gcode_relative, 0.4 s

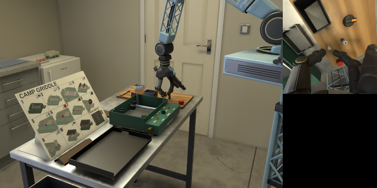R 638 65 76, -2 -7 -100, -16 -98 7, 20, tips 0 -24 175, 30 118 163, 0 19 177, -30 120 161. Base. Camera -404 1228 611, 70 -64 -33, -68 -74 -1

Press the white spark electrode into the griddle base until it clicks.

G91 G1 X-0.1 Y-0.3 Z-28.8 A0.1 B-0.2 C0.0 S21.5
M100 (index) 0.0 1.6 -0.5
M100 (ring) 0.0 -0.3 0.9
